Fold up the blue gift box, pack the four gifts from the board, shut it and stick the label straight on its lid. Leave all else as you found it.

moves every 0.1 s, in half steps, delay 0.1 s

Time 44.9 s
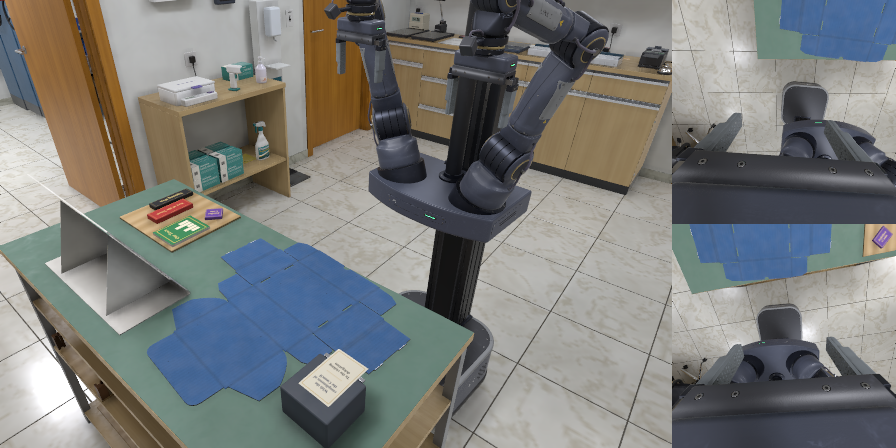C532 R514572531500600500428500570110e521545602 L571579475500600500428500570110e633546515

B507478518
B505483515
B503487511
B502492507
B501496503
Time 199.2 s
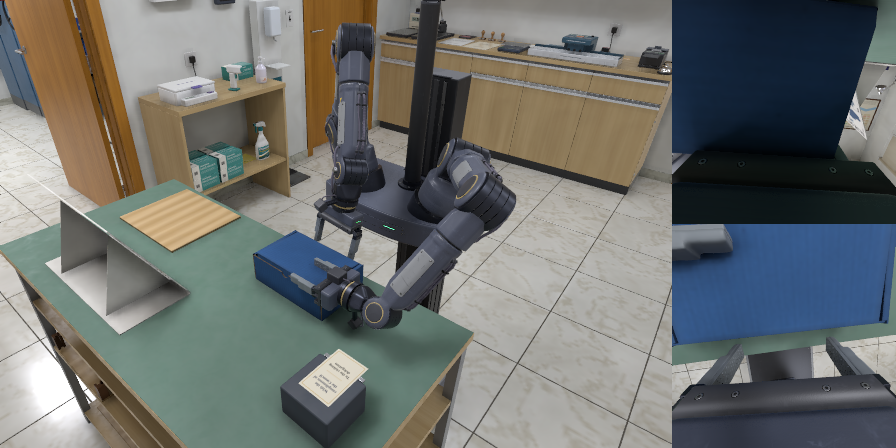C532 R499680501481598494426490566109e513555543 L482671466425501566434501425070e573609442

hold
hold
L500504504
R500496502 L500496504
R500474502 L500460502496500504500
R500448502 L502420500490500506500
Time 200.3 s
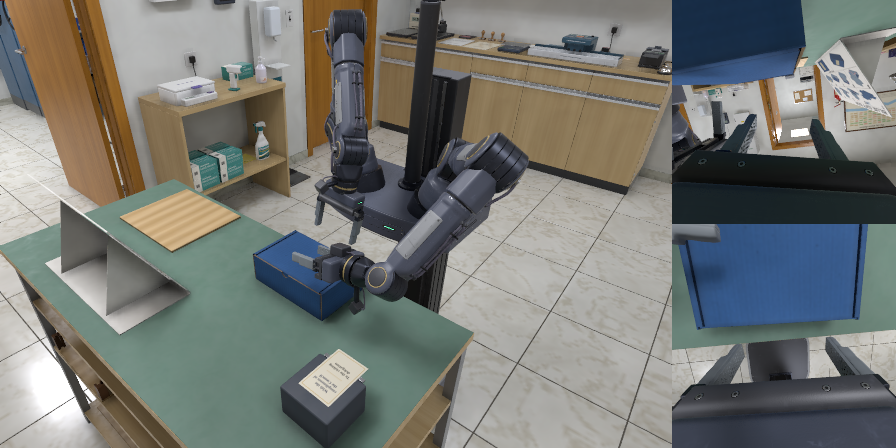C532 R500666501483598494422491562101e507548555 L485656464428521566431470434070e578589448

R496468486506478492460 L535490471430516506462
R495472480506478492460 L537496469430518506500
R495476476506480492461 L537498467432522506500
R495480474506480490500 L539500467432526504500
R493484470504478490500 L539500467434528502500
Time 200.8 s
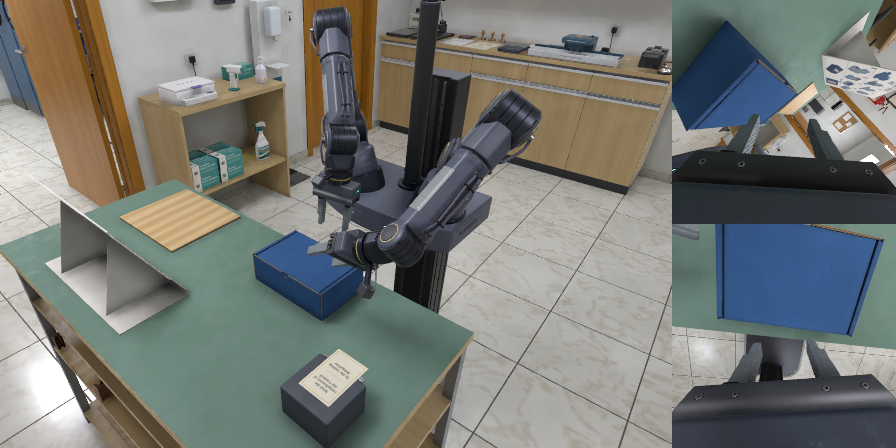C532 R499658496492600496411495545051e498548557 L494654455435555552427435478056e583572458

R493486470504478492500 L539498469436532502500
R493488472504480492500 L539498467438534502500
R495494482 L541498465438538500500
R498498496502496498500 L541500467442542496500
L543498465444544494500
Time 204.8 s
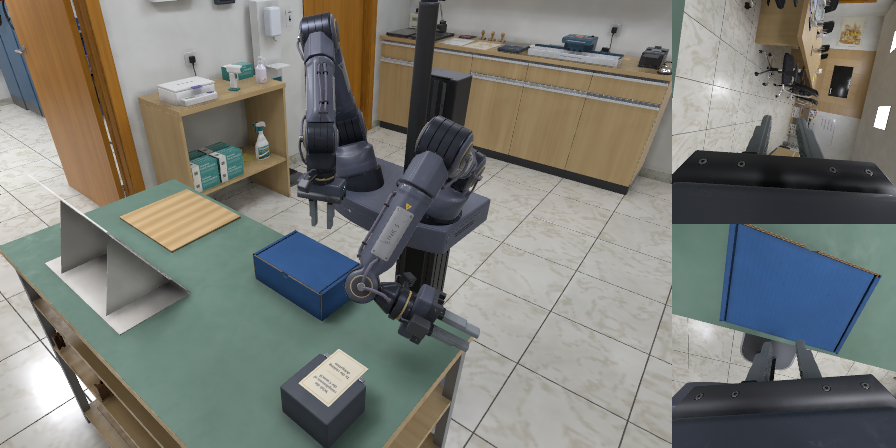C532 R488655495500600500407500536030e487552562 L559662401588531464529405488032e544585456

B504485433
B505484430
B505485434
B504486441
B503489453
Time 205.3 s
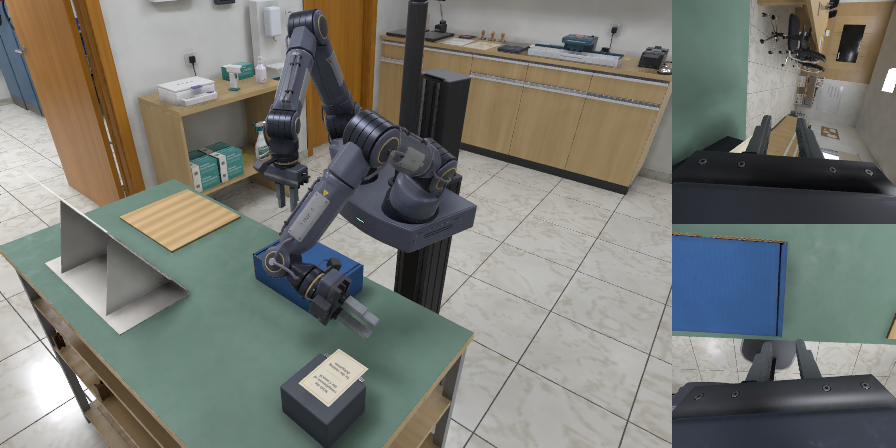C532 R464655518500600500419500558030e481552583 L510662410576531443525405481032e510585467

B502493468
B501496483
hold
hold
hold
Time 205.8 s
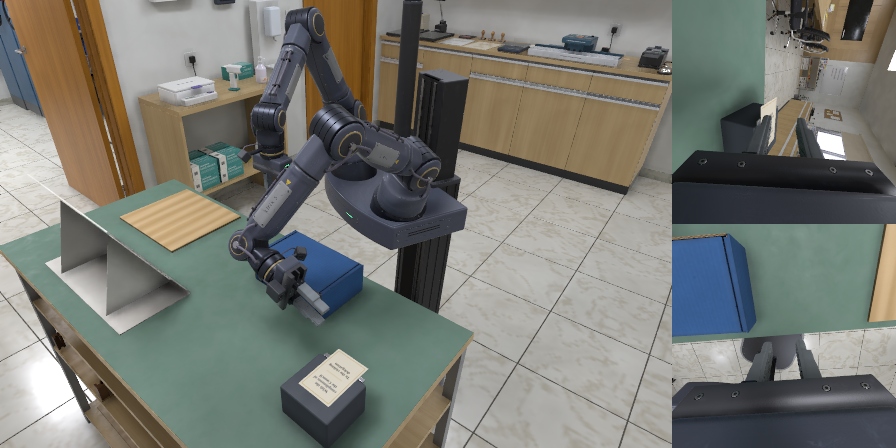C532 R458655527500600500423500564030e480552588 L495662416571531437523405480032e502585471

hold
L506520492490500488492
L511542482479500477500
L511552478475502471500
L513548478475502473500
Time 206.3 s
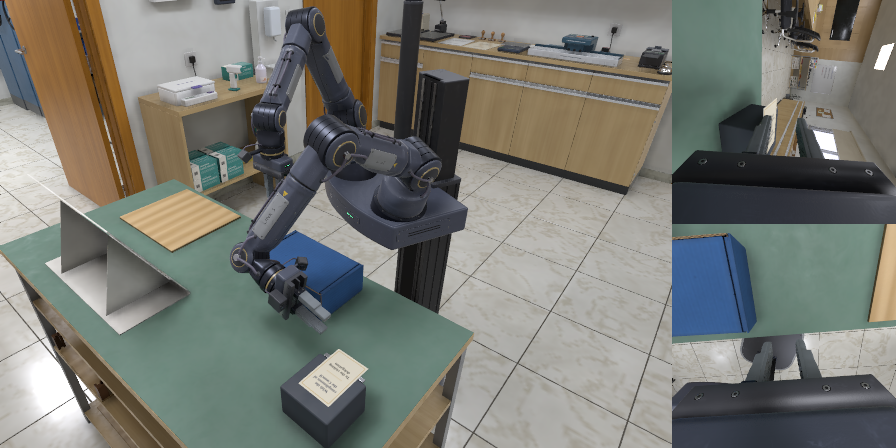C532 R458655527500600500423500564030e480552588 L496667414574521436515402486031e497592470

L527536469481500483500
L543524459490500490500
L541510463
L531502473
L518498487
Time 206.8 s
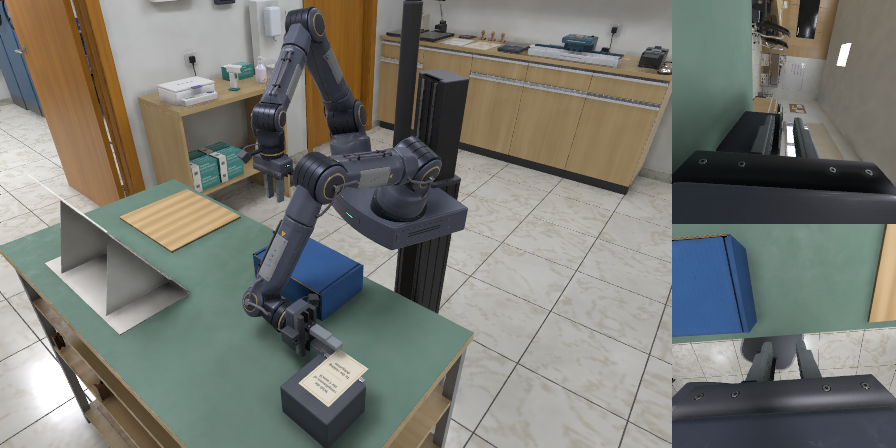C532 R459655527500600500423500564030e480552588 L504676404575500434500400500024e493609467

hold
hold
L500496504500500500476
hold
hold
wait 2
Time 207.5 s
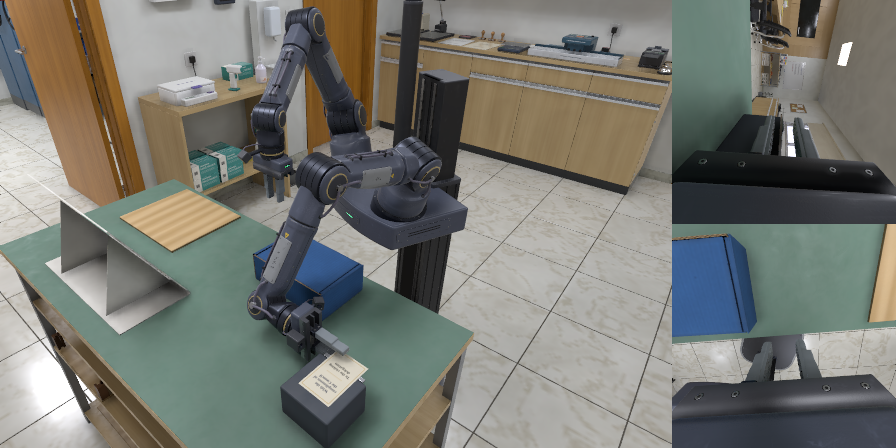C532 R458655527500600500423500564030e480552588 L506676402575500434500400500022e494608466

hold
hold
hold
hold
hold
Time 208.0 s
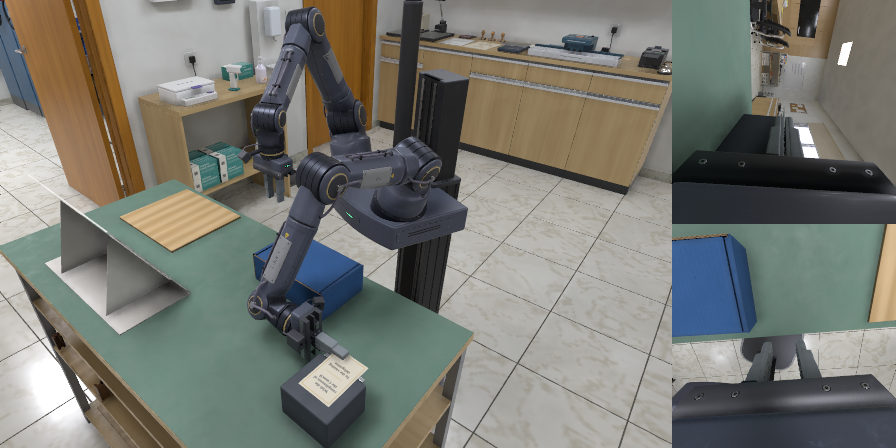C532 R459655527500600500423500564030e480552588 L506676402575500434500400500000e494608466

hold
hold
L500498504
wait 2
L500490504508500494500
L502478506516500485500
L502468508519500481500
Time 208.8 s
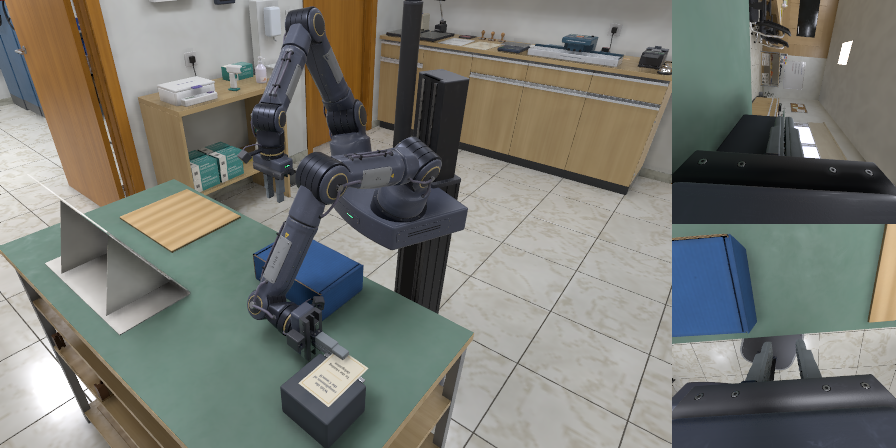C532 R458655527500600500423500564030e480552588 L506675402575500434498400498000e494608466

L504460508525500477500e510470500
L504450506527500475500e516458501
L506440506527500475500
L504428508527500475500
L502422506525500479500
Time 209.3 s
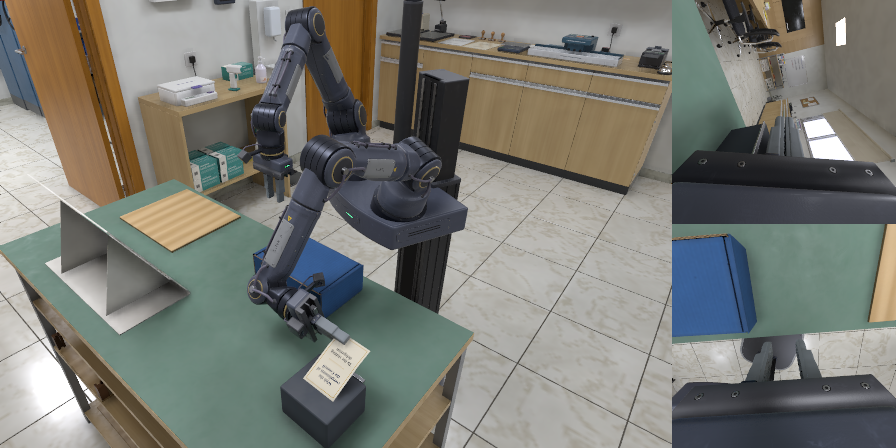C532 R459655527500600500423500564030e480552588 L507662404575500434475407473000e498594468

L498426508520502501500
L498436510515502526500
L495452516513502546500
L493464520514502560500
L493474524514500564500
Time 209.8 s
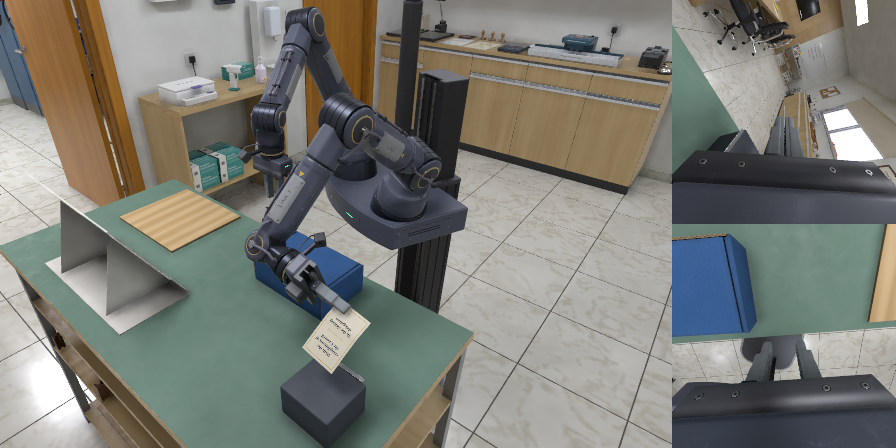C532 R458655527500600500423500564030e480552588 L506646406570525433491410457000e514571473

L493478526512498564500
L491480530512496566500
L489482532512492566500
L489484534512490566500
L489484534512486564500
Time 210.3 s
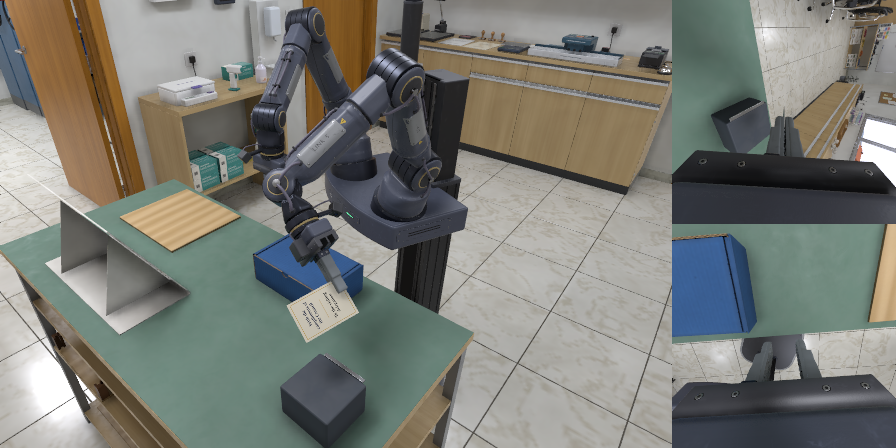C532 R459655527500600500423500564030e480552588 L503641413544568441544426448000e537555480

L489484536512484564500
L489484536512480562500
L489484536512478560500
L489482538514474560500
L489482540516472556500
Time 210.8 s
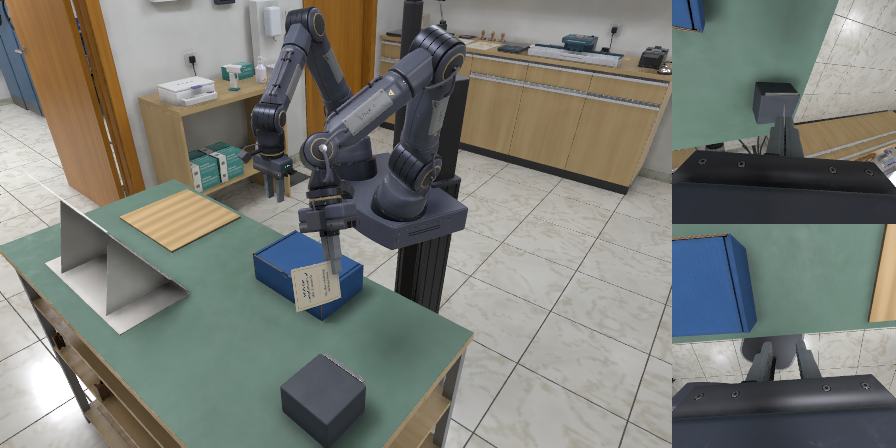C532 R459655527500600500423500564030e480552588 L500637423506588454584471455000e556549490

L487482540516468556500
L485484542518464553500
L487484544522462549500
L487484546525462545500
L486488548531460543500
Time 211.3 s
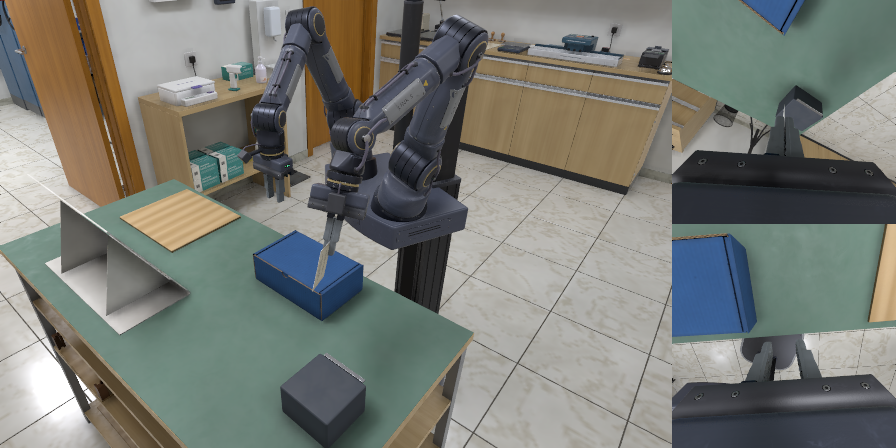C532 R459655527500600500423500564030e480552588 L496633434474590465596522485000e568546499

L486492550535460537500
L486496550539460531500
L488500550545460527500
L488504548549462522500
L488504548551464518500
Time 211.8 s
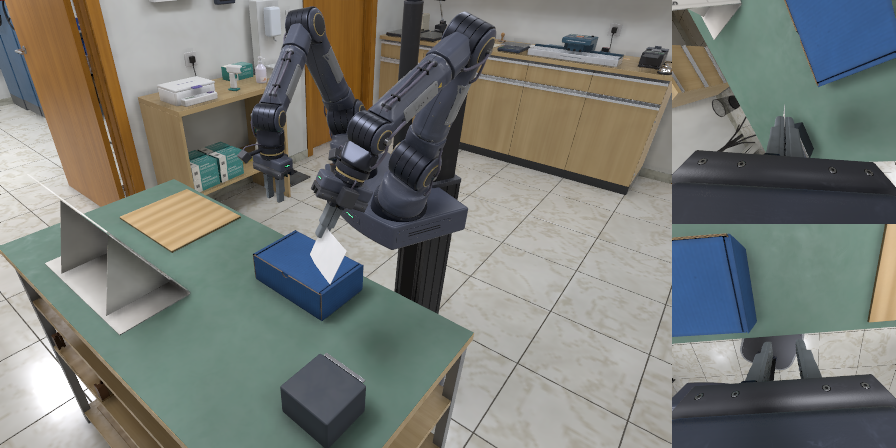C532 R458655527500600500423500564030e480552588 L493632445457589482584546529000e571546503

L490506548552466514500
L489506546556468510500
L489506544560472508500
L489504540560474506500
L489506540560476506500
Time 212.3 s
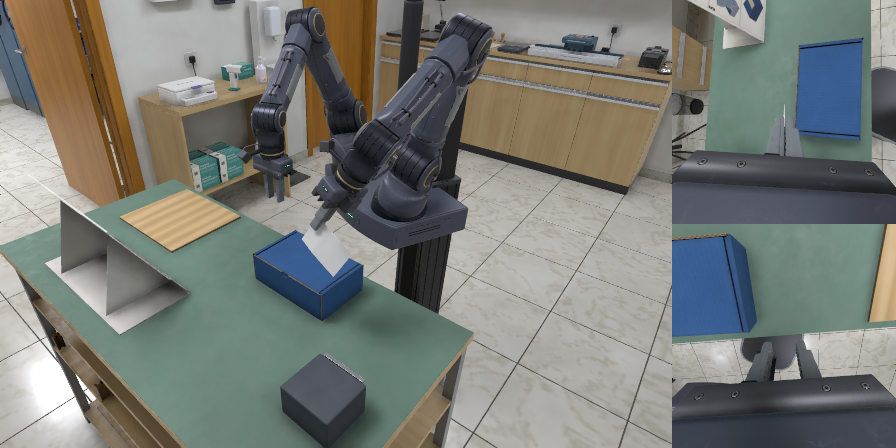C532 R458655527500600500423500564030e480552588 L489634457448584512562528573000e568546500

L491508536560480504500
L491508534564482504500
L493512530562482504500
L493516530564484502500
L493516526564486502500
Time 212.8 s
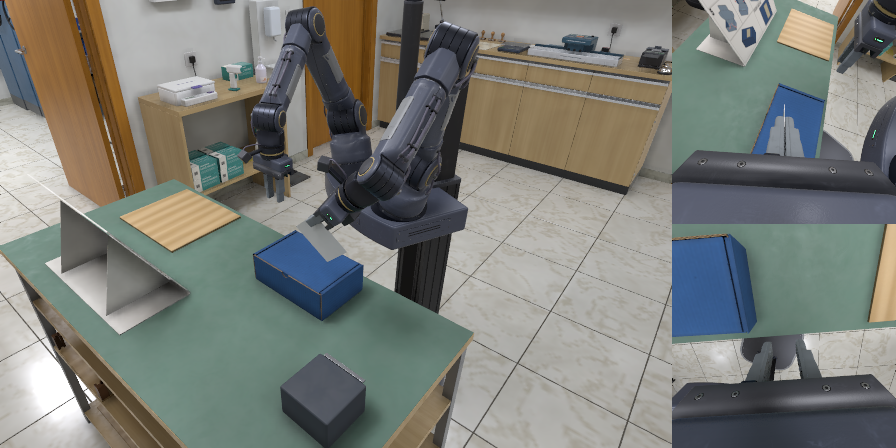C532 R458655527500600500423500564030e480552588 L486637467438562548544476587000e556550486

R506498498 L493518520562486504500
R529498473 L495520516562486504500e470550427
R552498444 L496522514564486504500e472558425
R564496432 L498522510564488506500
R568496430 L496524510562488506500
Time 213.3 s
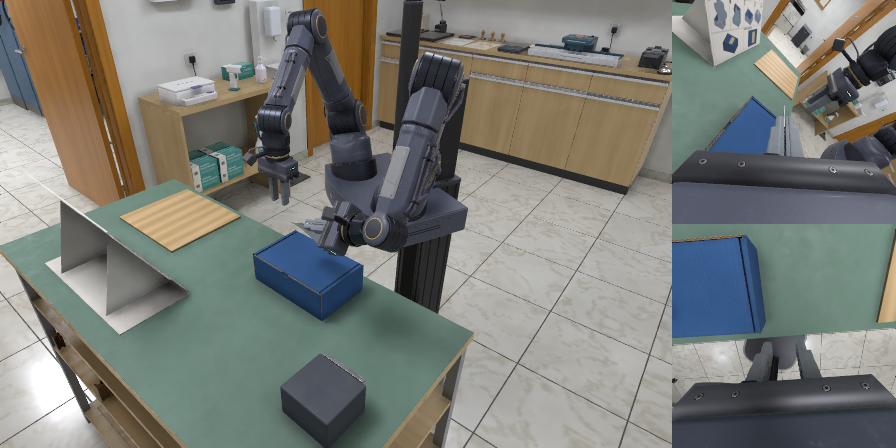C532 R466655519500600500423500564030e483553581 L484642471429524566535431563000e547564466

R564496434500502500500 L496526508540492505500
R564496434 L496532510522496503500
R566496430 L494536510514498502500
R566496430 L494536508510498500500
R564496432 L496522506506498500500
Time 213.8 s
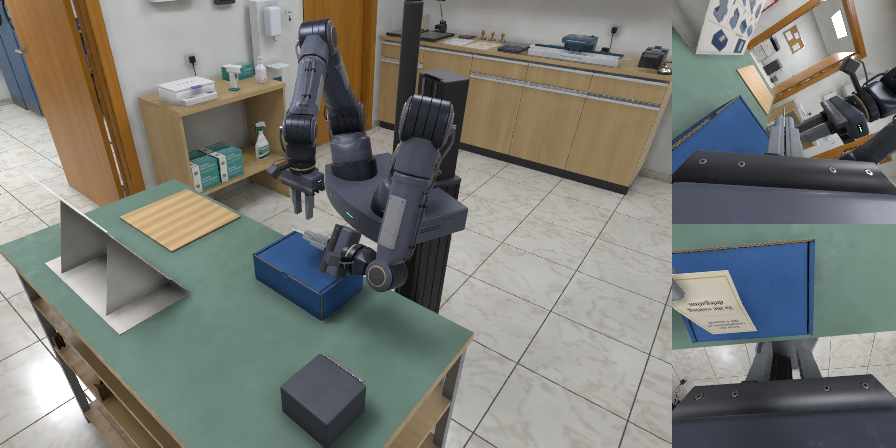C532 R483654499500600501424500565030e492559566 L483651472425501566535416541000e543578455

R558498438498502500500
R539498461
hold
R502498502
hold
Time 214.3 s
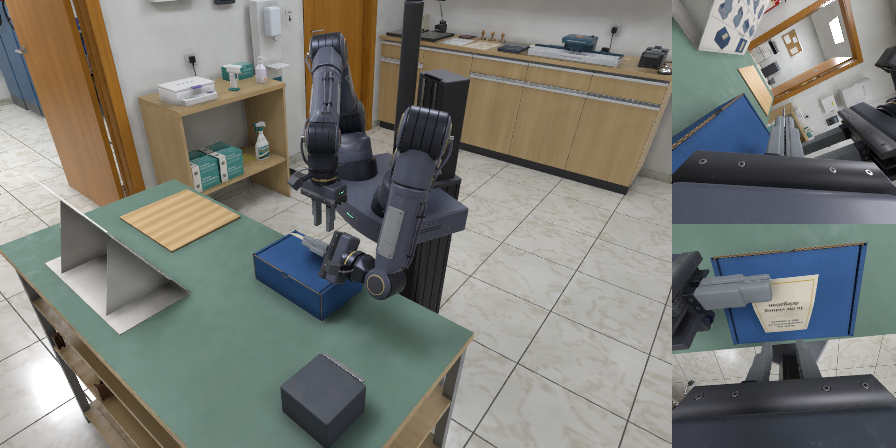C532 R493654488500600500425500566030e496563560 L482653473424500565534415540000e542579455

R502502504 L504498502
R508520506 L512500502500502500500
R514538508 L516504501
R512548506500502500500 L512510502
R506548504 L506514502500500500516
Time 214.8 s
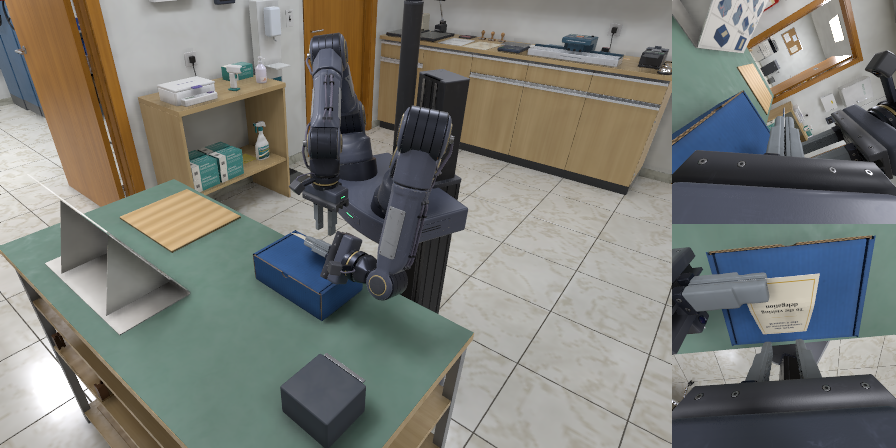C532 R495660489500600500425500566030e497565558 L485654473425500566535415540000e543580454

R500546504 L502512504498500502500
R498540502 L502506504496500504500
R498534500 L502500506494500504500
R500528500 L504498506494500504500
R500524500 L504498506492500506500
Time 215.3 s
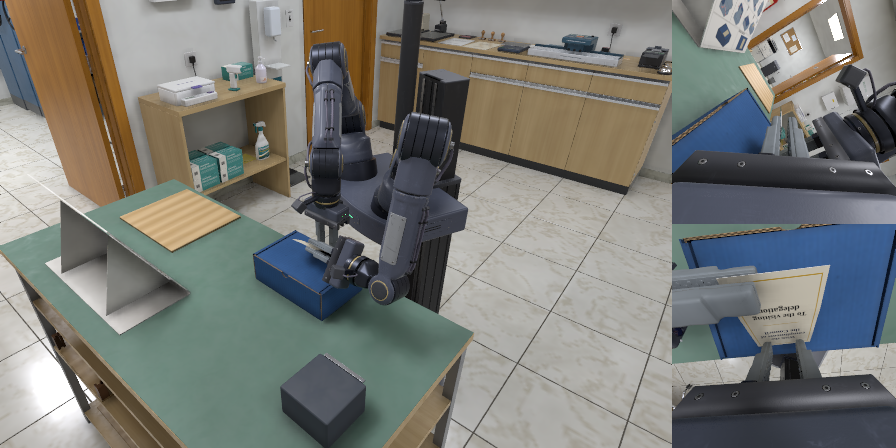C532 R495670489500600500425500566030e496568554 L485656473425500566536417542016e543581453

R500520502 L504500506492500506500
R502514504
hold
L502502498500500490500
L504508492497500478500
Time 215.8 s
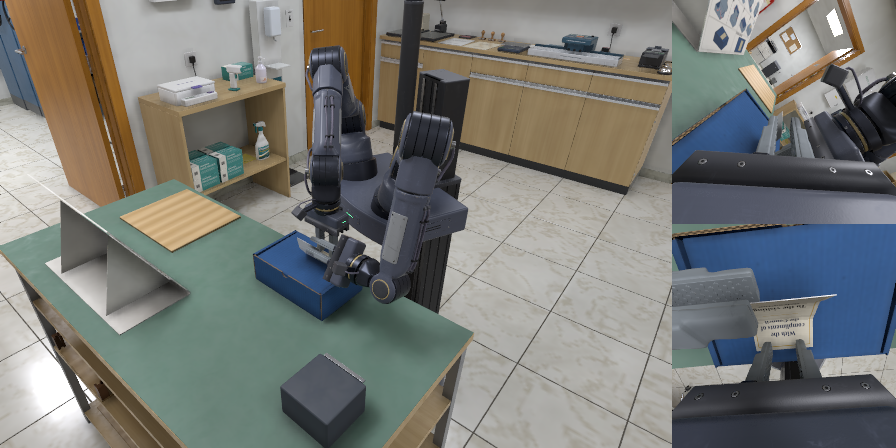C532 R495674488500600500425500566030e496570553 L486656474425500566539420545016e544581453

L506510490497498474500
L508510490497498474500
L508510490497498474500
L506510490495498472500
L506512488495496472500
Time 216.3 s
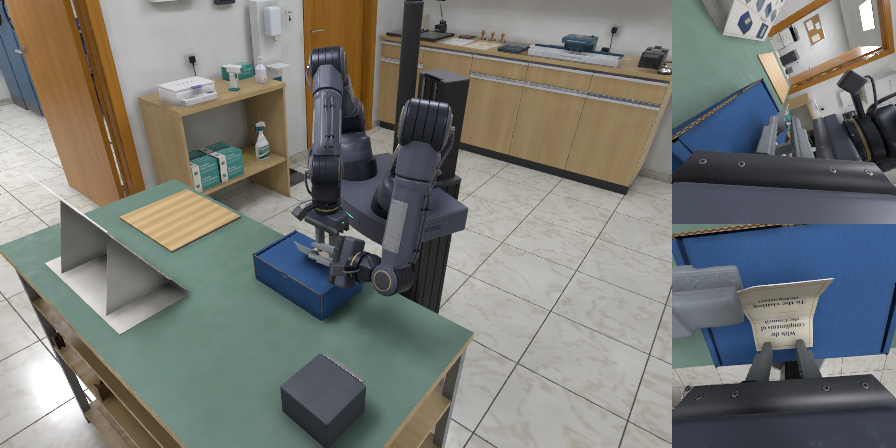C532 R495674488500600500425500566030e496570553 L487659470426518565520414547016e543575457

L508514486495494472500
L507516484495494472500
L508514486495494470500
L508514486495494470500
L511512482495492472500
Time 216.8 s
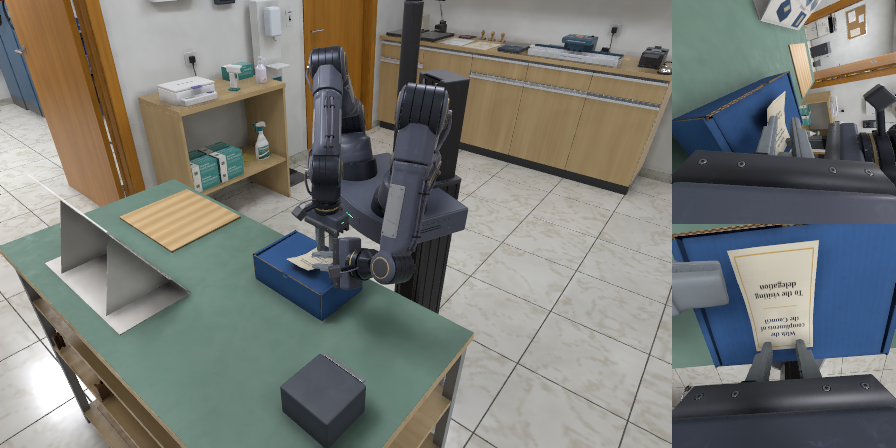C532 R495674488500600500425500566030e496570553 L489664466432543559492415552016e542568463

L527494467495494476500
L546472452497494480500
L554462446497492482500
L556462446497492482500
L554464448497494482500
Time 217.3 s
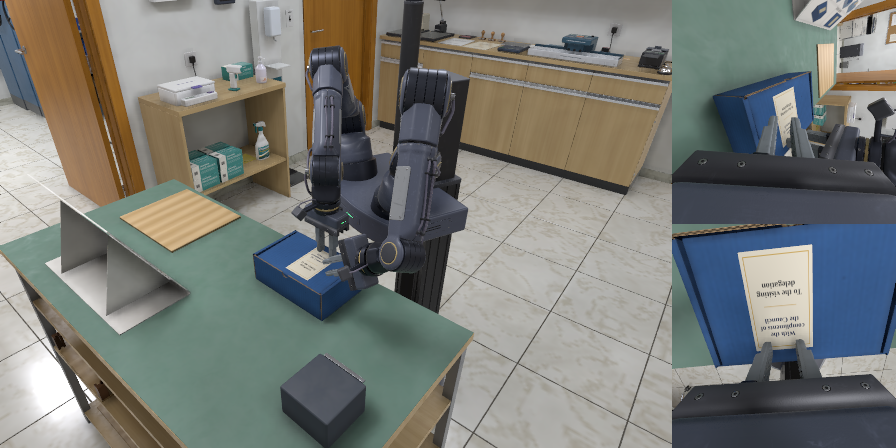C532 R495674488500600500425500566030e496570553 L498660455438557554473420553016e545563468

L550466450497494482500
L531476469
hold
L500498502500500500500
hold
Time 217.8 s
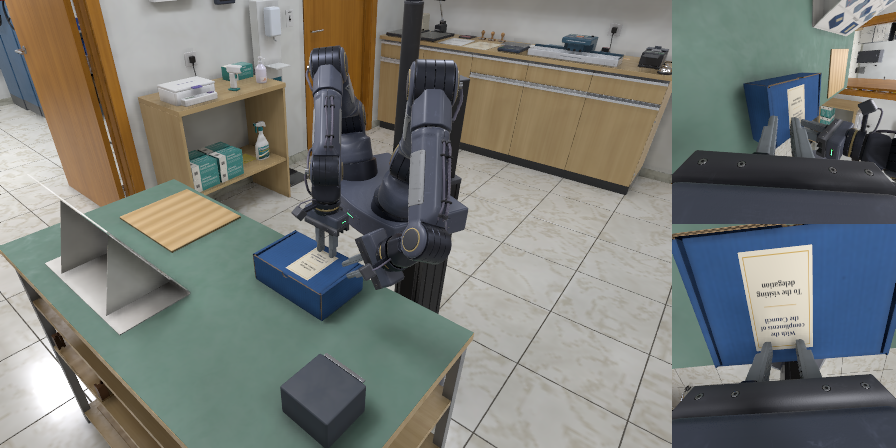C532 R495674488500600500425500566030e496570553 L507654445442564551461424552016e547560471

R500502504
R500494502
R496484498
R481484481
R471494467
R477512477
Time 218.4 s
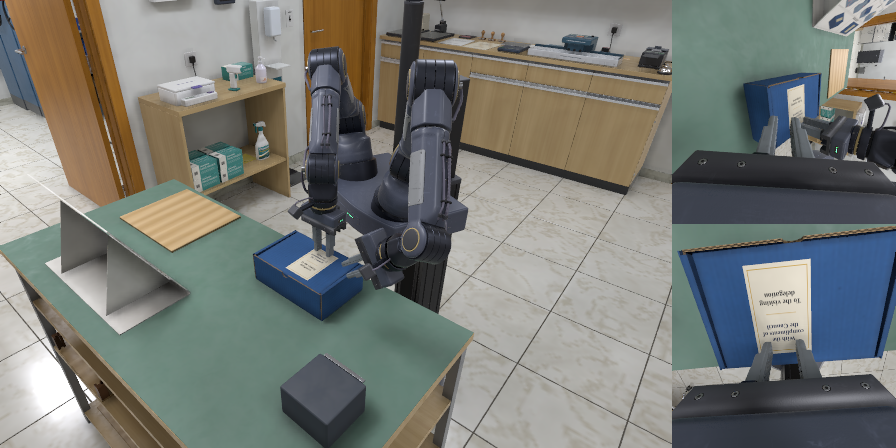C532 R491672484500600500425500566030e494572551 L507654445442564550461424552016e547560471

R494520494
R502514502 L502498504
R502504502
R500494502
R498484498
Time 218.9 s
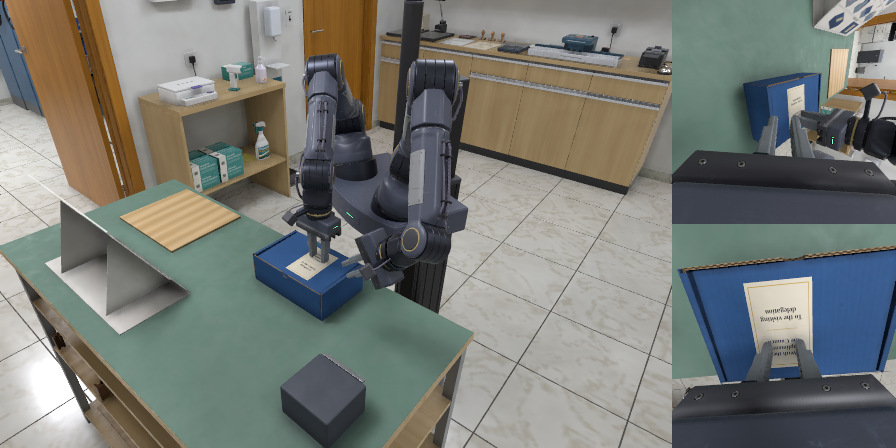C532 R490674483500600500425500566030e494574550 L507654445442564550461424552016e547560471

R485484484
R475496475
R481512481
R494520494
R502512502
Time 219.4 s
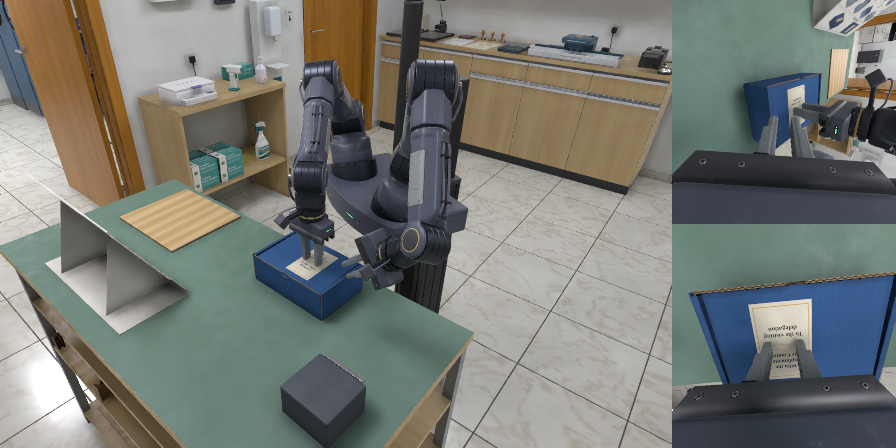C532 R486674478500600500425500566030e492578547 L507654445442564551461424552016e547560471

hold
R500494502
R498486498
R485484484
R475494475
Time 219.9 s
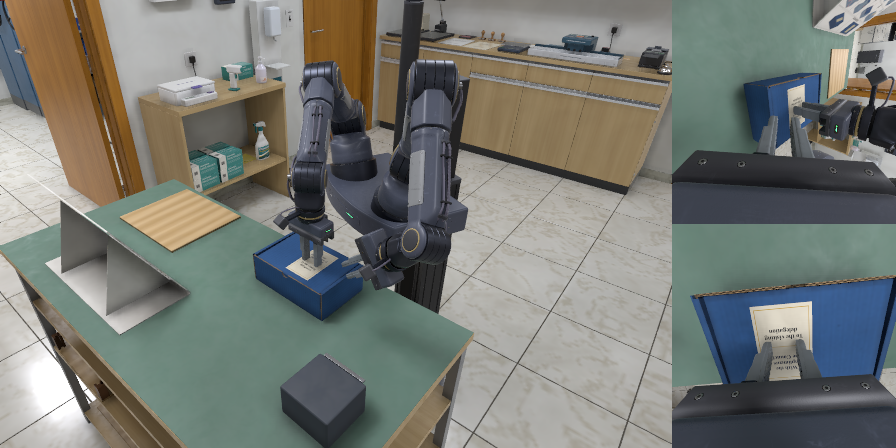C532 R485673477500600500425500566030e492579547 L507654445442564550461424552016e547560471

R481510483
R494520496
R502512502
hold
R500494502
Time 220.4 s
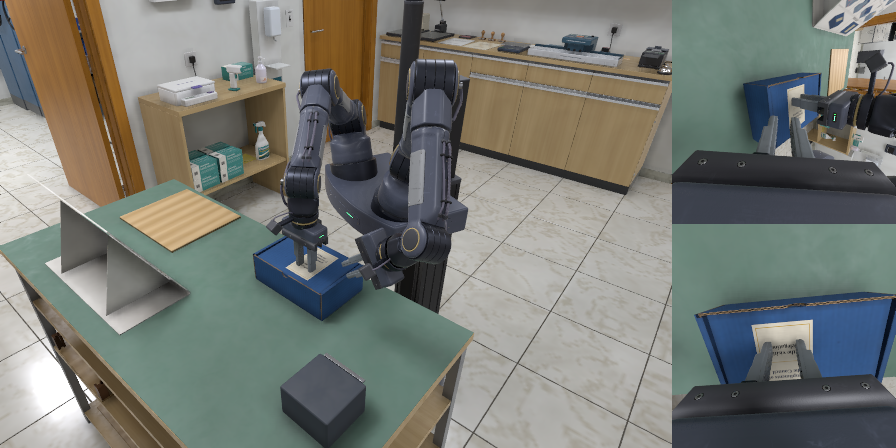C532 R482675474500600500425500566030e491583545 L507654445442564550461424552016e547560471

R498486498
R488484486
R477494477
R481510483
R496520496
